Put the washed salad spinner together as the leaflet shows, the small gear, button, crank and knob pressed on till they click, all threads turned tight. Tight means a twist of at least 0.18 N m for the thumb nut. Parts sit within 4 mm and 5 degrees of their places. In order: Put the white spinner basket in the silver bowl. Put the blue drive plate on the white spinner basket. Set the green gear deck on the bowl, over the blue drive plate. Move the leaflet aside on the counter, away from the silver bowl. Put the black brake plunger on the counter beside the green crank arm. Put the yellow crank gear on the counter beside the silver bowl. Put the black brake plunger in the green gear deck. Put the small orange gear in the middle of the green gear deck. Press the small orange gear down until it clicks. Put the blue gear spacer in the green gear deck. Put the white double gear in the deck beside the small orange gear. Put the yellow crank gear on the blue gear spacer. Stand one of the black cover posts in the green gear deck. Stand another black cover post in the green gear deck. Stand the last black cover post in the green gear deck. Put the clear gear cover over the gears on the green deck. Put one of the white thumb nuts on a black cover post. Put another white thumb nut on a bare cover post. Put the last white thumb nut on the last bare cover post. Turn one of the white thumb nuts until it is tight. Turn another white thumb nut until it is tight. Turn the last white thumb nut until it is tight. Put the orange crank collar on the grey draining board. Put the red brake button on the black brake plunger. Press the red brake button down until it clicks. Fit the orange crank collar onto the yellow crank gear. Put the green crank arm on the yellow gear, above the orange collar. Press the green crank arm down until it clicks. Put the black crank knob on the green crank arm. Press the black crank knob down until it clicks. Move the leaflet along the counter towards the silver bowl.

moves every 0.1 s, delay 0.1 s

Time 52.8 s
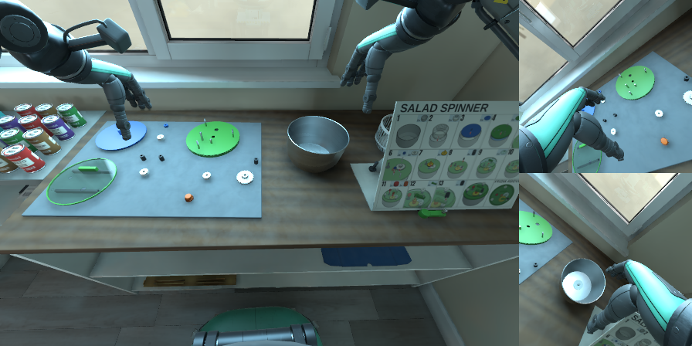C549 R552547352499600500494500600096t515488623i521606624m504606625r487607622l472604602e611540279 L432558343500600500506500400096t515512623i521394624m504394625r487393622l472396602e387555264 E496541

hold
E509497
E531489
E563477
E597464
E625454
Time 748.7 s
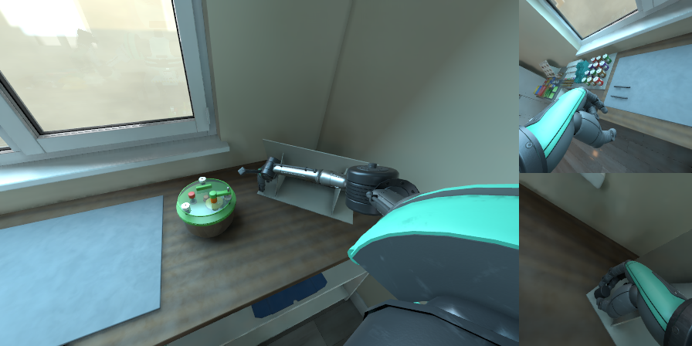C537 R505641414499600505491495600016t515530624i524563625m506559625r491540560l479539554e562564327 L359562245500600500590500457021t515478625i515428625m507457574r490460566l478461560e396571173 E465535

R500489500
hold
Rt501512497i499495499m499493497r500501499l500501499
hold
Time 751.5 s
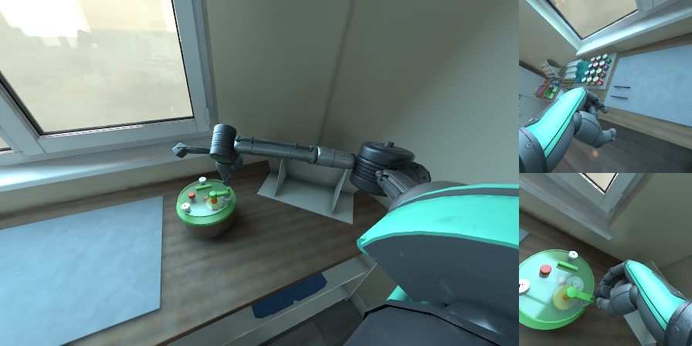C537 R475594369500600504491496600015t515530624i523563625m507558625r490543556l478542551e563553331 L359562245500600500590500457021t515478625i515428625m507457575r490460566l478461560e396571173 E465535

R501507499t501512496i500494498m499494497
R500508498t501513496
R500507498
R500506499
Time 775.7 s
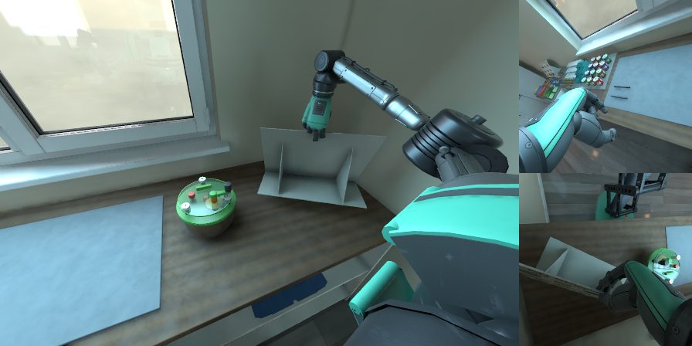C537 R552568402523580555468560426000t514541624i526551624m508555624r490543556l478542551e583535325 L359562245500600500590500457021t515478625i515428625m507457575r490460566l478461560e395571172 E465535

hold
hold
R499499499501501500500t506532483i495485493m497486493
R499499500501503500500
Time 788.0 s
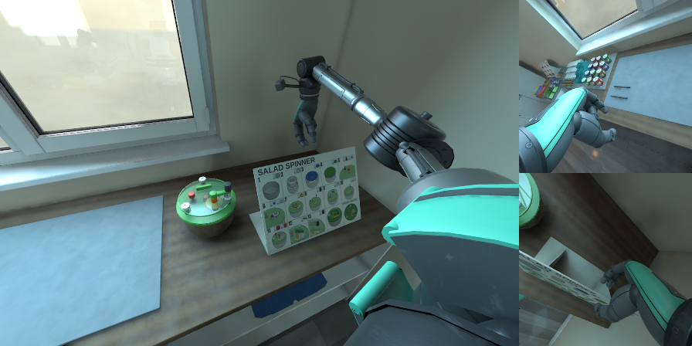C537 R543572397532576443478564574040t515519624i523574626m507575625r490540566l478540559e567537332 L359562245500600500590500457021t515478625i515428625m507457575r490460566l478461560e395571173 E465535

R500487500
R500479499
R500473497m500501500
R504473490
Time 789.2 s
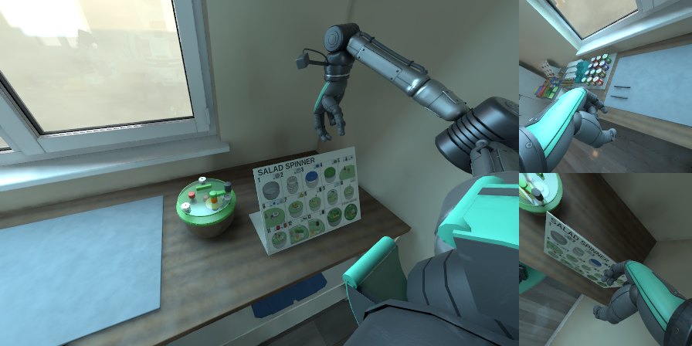C537 R552554372532577444478563574050t515514624i523579625m506579625r490540566l478540559e591529319 L359562245500600500590500457021t515478625i515428625m507457574r490460566l478461560e395570173 E465535

hold
R501501498
R500500500
hold
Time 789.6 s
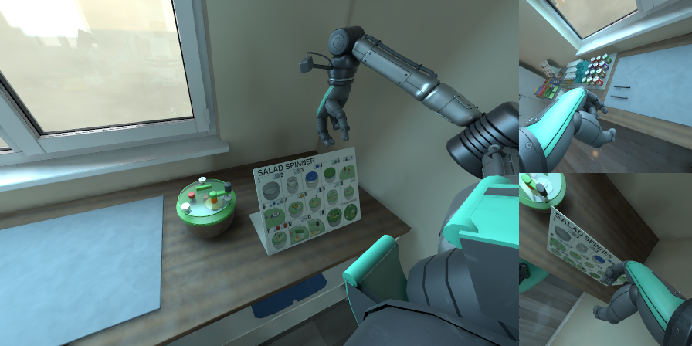C537 R553555369532576444478564574050t515514624i523579625m506579625r490540566l478540559e594530316 L359562245500600500590500457021t515478625i515428625m507457574r490460566l478461560e395570172 E465535

hold
hold
hold
hold
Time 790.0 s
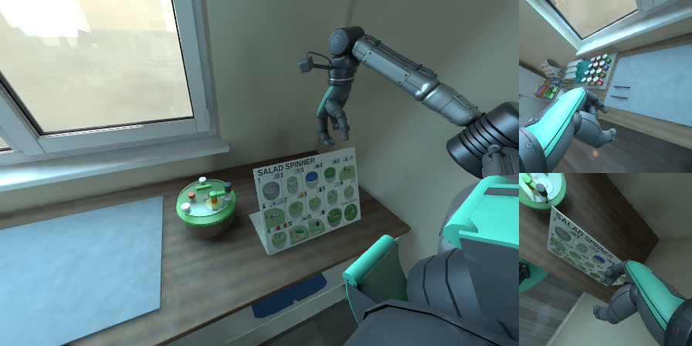C537 R553555369532576444478564574050t515514624i523579625m506579625r490540566l478540559e594530316 L359562245500600500590500457021t515478625i515428625m507457574r490460566l478461560e396570172 E465535

hold
hold
hold
hold
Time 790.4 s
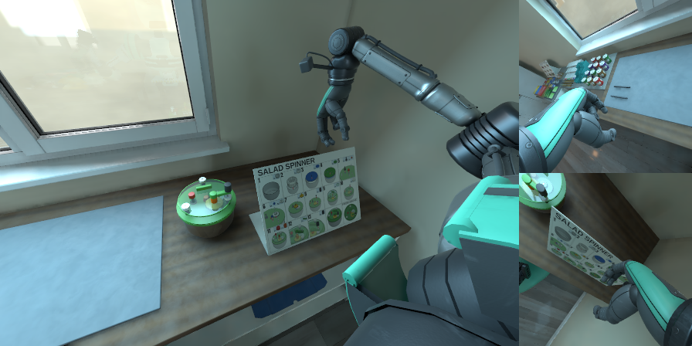C537 R553555369532576444478564574050t515514624i523579625m506579625r490540566l478540559e594530316 L359562245500600500590500457021t515478625i515428625m507457574r490460566l478461560e396570172 E465535

done
